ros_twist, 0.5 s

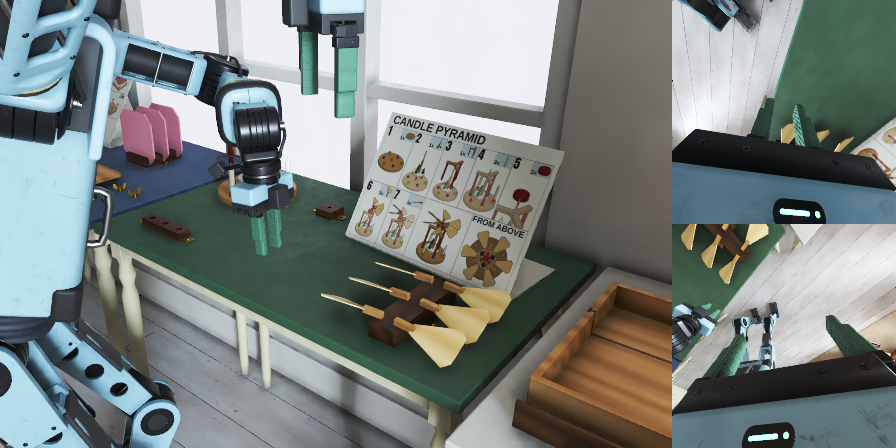R 352 -320 456, 0 0 -100, 0 -100 0, 110. L 348 -18 129, 4 -5 -100, 81 58 0, 28. Base. Camera 117 -992 613, 32 86 -41, 94 -34 0

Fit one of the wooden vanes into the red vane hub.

right_twist: {linear: {x: 0.000, y: 0.000, z: 0.000}, angular: {x: 0.00, y: 0.00, z: 0.00}}
right_gripper: {position: 0.110}
left_twist: {linear: {x: 0.000, y: 0.000, z: 0.000}, angular: {x: 0.00, y: 0.00, z: 0.00}}
left_gripper: {position: 0.028}
cmd_vel: {linear: {x: 0.136, y: -0.089}, angular: {z: -0.088}}
